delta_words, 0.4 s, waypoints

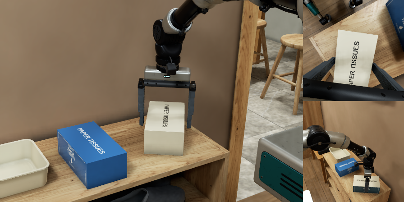R 55 604 1220, 0 100 -1, -100 0 8, 128. Camera 658, 1 40 92, 100 -2 0

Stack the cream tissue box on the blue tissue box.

R down 26 tipaway 0
